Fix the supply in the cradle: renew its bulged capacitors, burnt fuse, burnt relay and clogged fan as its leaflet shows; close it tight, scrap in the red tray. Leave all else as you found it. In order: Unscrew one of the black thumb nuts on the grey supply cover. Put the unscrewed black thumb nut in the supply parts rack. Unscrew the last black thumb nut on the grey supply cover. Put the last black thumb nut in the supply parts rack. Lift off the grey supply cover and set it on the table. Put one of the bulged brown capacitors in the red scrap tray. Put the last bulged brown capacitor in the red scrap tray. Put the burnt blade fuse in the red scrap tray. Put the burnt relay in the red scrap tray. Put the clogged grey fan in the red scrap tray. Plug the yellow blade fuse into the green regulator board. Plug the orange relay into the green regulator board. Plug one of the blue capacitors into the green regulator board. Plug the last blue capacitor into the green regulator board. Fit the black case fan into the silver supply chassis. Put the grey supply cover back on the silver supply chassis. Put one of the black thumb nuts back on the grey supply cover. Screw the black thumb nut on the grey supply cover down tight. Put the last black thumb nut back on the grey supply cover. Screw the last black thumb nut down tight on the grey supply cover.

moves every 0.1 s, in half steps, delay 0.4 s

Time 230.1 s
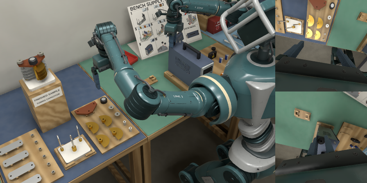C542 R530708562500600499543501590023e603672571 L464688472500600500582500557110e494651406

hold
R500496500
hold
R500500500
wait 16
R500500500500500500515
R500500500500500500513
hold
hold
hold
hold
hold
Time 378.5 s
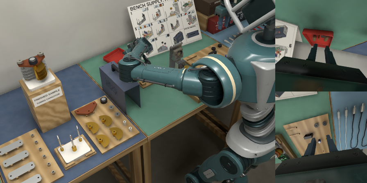C542 R603717614500600500583501557035e670667581 L476734578463575555418501443031e480675476

L570452458474500482500
L580454465472500481505e513462524
L584456470472500481500
L584460470472500481504
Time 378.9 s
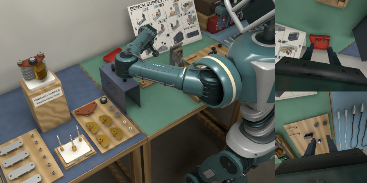C542 R603717614500600500583501556035e670667581 L486723569471585543418501443045e479668474

L585462469472500481500
L584462470474500482500
L583472485477500484500
L580484504480500486500
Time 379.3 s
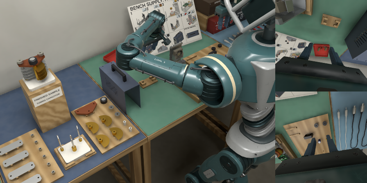C542 R603717614500600500583501557035e670667581 L505712559485596523418501443059e482660479

L578496520487500491500e543492554
L571506527492500494506
L552514524
L531524519499500497500
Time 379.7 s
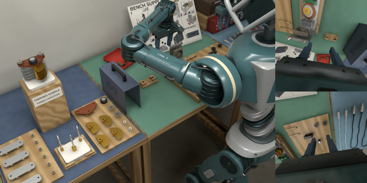C542 R603717614500600500583500557035e670667581 L523705555497600505418501443059e488657488

L514528512499500497497
L504526505
L499516502
hold
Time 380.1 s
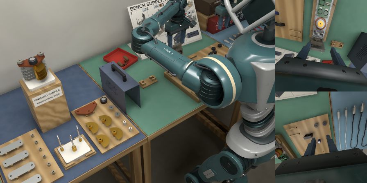C542 R603717614500600500583501556035e670668581 L535706560501600500418500443065e495657496

L500500500
hold
hold
hold
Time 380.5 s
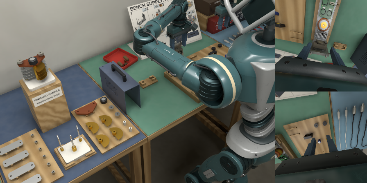C542 R603717614500600500583501557035e670668581 L537711561502600499418501443062e496660498

L500502500
L501506503501500503500
L502510504
L505510503501500503500
L503510502
L503510502502500501503
L502510501
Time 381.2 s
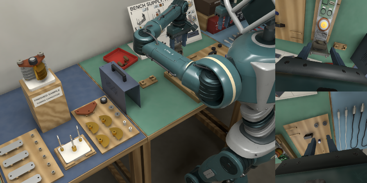C542 R603717614500600500583501557035e670668581 L537712561501600500418500443062e497661498

L502510501500500500495
L499510502500500500493
L499510502
L499510502
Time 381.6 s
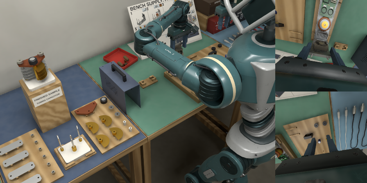C542 R603717614500600500583501557035e670668581 L538714562500600500418500443065e497661499

L502512501
L502512501
L500510500
L500506500
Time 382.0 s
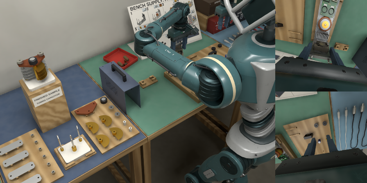C542 R603717614500600500583501557035e670668581 L538717562500600500418500443058e497663499

hold
hold
L501500498500500500460
L501500498500500500460
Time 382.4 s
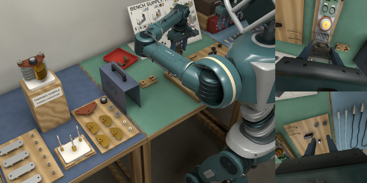C542 R603717614500600500583501557035e670668581 L538719562500600500418500443058e497664499

L500500500500500500460
L502500501500500500490
L502500501500500500490
L502500501500500500490
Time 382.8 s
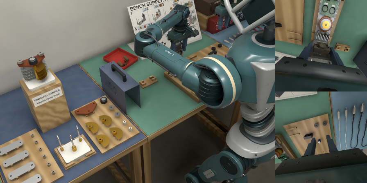C542 R603717614500600500582501557035e670668581 L538719562499600500418500443050e497664499

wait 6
L502498501
L501496503
L501494503
L502494501
hold
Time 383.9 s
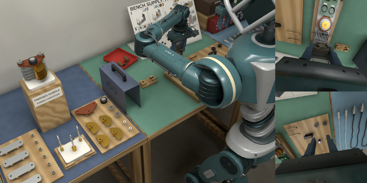C542 R603717614500600500583501557035e670668581 L538719562499600500418499443049e497664499

L500496500e498490499
L501494498
L501496498
L499498497
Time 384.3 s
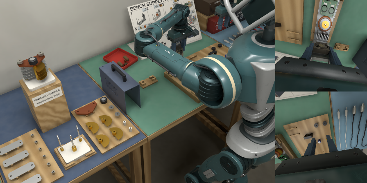C542 R603717614500600500583501557035e670668581 L538718562499600500418499443049e497663499

L498494499
L498494499
L499496502
L499496502
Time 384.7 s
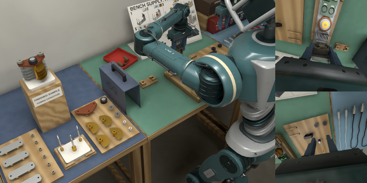C542 R603717614500600500582501557035e670667581 L538717562499600500418500443049e497662499

L502494501
L502492501
L500492500
L500492500
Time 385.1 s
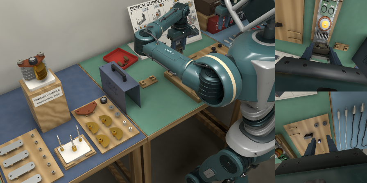C542 R603717614500600500583501557035e670667581 L537716562499600500418500443049e497661499

L500492500
L501492498
L501492498
L501492498
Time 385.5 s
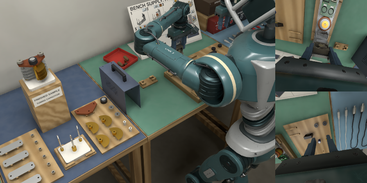C542 R603717614500600500583501556035e670667581 L538715562499600500418500443049e497661499

L501490498
L501490498
L500492500
L500494500
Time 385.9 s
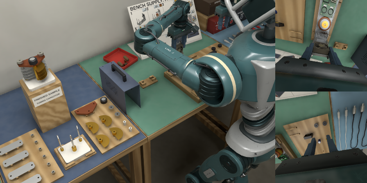C542 R603717614500600500583501557035e670667581 L538713562499600500418500443049e497660499

L501492498
hold
hold
hold
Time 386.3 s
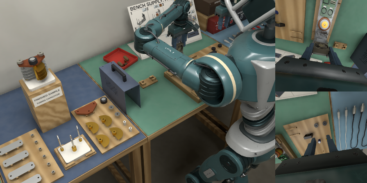C542 R603717614500600500583501557035e670667581 L538711562499600500418500443049e497659499

L502496494
L505490486
L500488478499500497500
L489488473
L472488466
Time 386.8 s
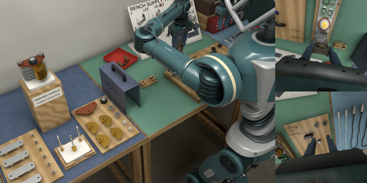C542 R603717614500600500583501557035e670667581 L538710561499600500418500443049e497659498

L457490460
L442498460503500502500
L431506462508500506500
L421510470512500511500e459498433
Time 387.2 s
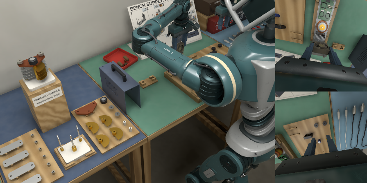C542 R603717614500600500582501557035e670667581 L537708556501600500418501443049e492658494

L418510482517500514500
L420512500520500514500
L421520516520500514500
L426530534521500515500
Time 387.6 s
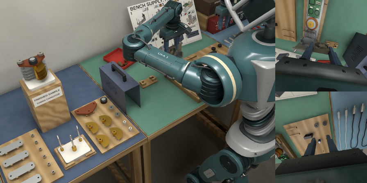C542 R603717614500600500583501557035e670667581 L523708548498600505418501443049e483658480

L432536545523500516500
L434536549523500516500
L436534551523500516500e498516496
L436532551523500516500
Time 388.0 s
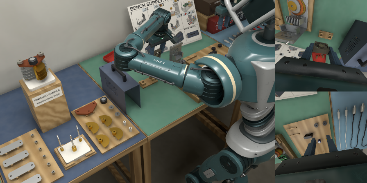C542 R603717614500600500583501557035e670667581 L505712549487597519418500443049e478661471

L435528552523500516500
L435528555523500516500
L440530558523500516500
L447530563521500515500
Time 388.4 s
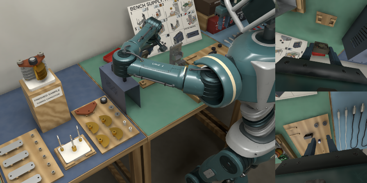C542 R603717614500600500583500557035e670667581 L491720560476590535418500443049e478666470

L450528565518500513500
L453532567518500513500
L452534569518498513500
L452534569519498511500
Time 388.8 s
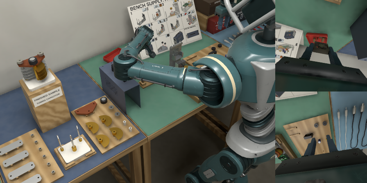C542 R603717614500600500583501557035e670667581 L477726572466580549418500443049e479672473

L453530567518500510500e536528549
L461530556513500509500
L472534544510500507500
L484538533
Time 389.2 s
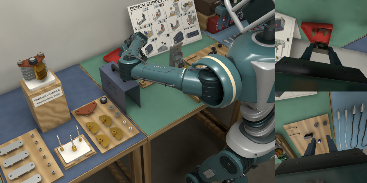C542 R603717614500600500583500557035e670667581 L466733586459570559418500443049e484679482

L491534523
L494528515
L496522509
L498512506
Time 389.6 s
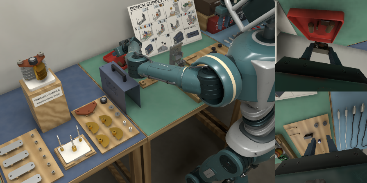C542 R603717614500600500582500557035e670667581 L458741597455562564418500443049e493685492

hold
hold
hold
hold
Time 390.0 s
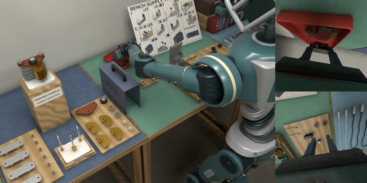C542 R603717614500600500582501557035e670667581 L457747600455562565418500443049e498689496

L498502499
L498504499
L500506500
L502504501
L500504500
L501504498
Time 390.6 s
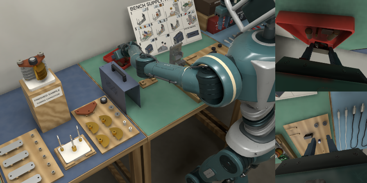C542 R603717614500600500583501556035e670667581 L457747600455562564418500443049e498689496

L503506499
L502506501
L500506500
L500504500
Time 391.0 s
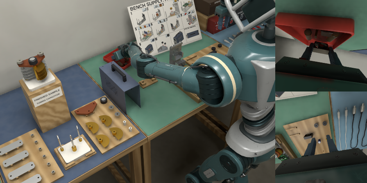C542 R603717614500600500583501557035e670667581 L457748600455562564418500443049e498689496

L499502502
L501502503
L500504500
L499504497
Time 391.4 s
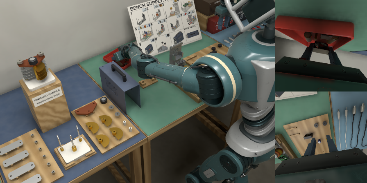C542 R603717614500600500583501557035e670667581 L457749600455562565418500443049e499690496

L500500500
L500500500
hold
hold
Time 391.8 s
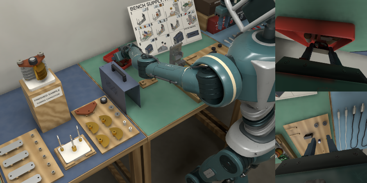C542 R603717614500600500583501557035e670667581 L457750601455562565418500443049e499690497

hold
hold
L500500500500500500514
L499500497500500500508
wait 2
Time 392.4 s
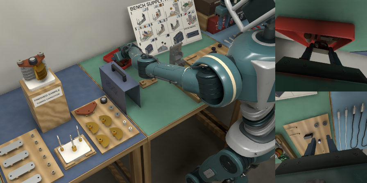C542 R603717614500600500583501557035e670667581 L457749601455562565418500443049e499690497

hold
hold
hold
hold
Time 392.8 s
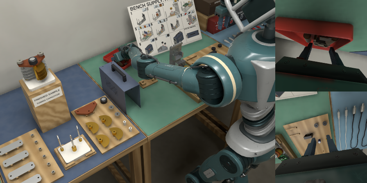C542 R603717614500600500583501557035e670667581 L457750600455562565418500443057e499690496

L501490498
L503480495
L507468490
L510460482498498499500
L517454468493496495500
L524454451490496493500
L527454443488496492500
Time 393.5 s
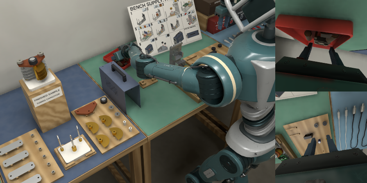C542 R603717614500600500583501557035e670667581 L457746599455562565418500443057e495688494

L526454445487494491500
L526458452490496490500
L522466462491496492500
L513476470493496495500
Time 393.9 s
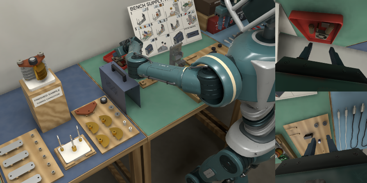C542 R603717614500600500583501557035e670667581 L462736591456566560420500441057e486680484

L509484480495498497500
L505492489
L502498497
hold
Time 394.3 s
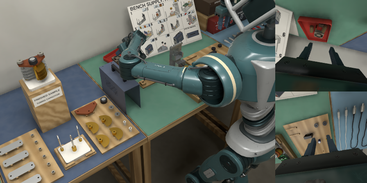C542 R603717614500600500583501557035e670667581 L466728582457572554421500438057e482676479

hold
hold
R501502498500506500500 L501496496498494499500
R502504497500512500500 L502490489498488496503
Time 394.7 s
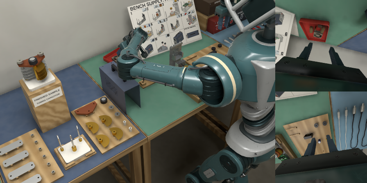C542 R603717614500600500583501557035e670667581 L467726579458574553422500437057e481674477

R504506498502518501500 L502484487497484493500
R507508497503524499503 L499482480496478492494
R508508496501530498500 L498478474495472489500
R508510496500536500500 L499474470495466489500
R508510496502536501496 L500474468494464488500e503476507
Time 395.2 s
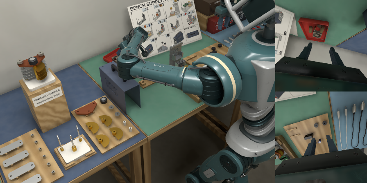C542 R603717613500600500586501551035e671667581 L468725578457575549426501433060e481673477

R506510495503536499495 L501472467495466487497
R506510495503538499500 L499472466494466488500
R508510496503538499500 L501474464494464488500
R508512496503536499500 L503476468494464488500
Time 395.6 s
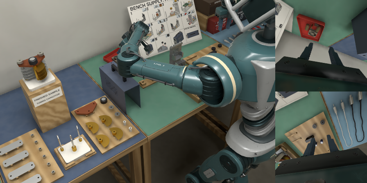C542 R605719613500600501596500529038e673668580 L467720572453580536443504418054e481669478

R508512496503536499500 L504474469494464488496
R505510496503536499500e504496498 L503476468494466488500
R505510496502536501500 L501474467496466488500
R505508496502536501500 L501474467496466488500
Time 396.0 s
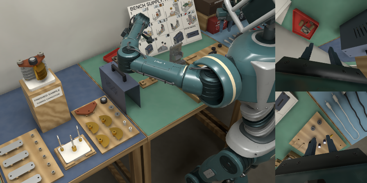C542 R606722612501600503600499501033e675669580 L468714564453586520467504406051e482666479

R508510496503538499503 L503478468494466488497
R508508496503538499500 L503478471498464489500
R506510495503536499500 L502482470502464489500
R507510493501536498496 L499486470504464491500
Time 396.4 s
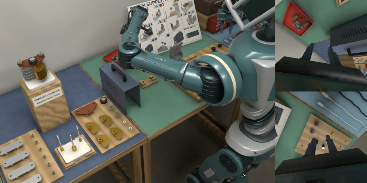C542 R607724611502600505596500473033e676669579 L468708557458591505494503400047e482662480

R507510493501536498495 L498488472506464492500
R509512494502536497500 L499490473506464492500
R510512492502536497500 L499490473506464492496
R508510491501536496500 L499490473506466492500e492488480
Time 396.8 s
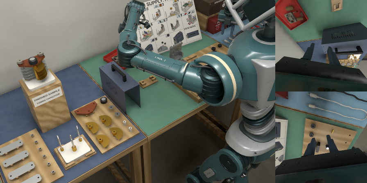C542 R609726610504600506585500447036e677670579 L469703550466594495521502402044e482661479

R510510492501536496500 L498490472506466492500
R509512494502536497500e499498502 L498488472506464492500e492490477
R509512494502536497500 L496488471506464492500e491486474
R509510494501538496500 L497486473506464492500
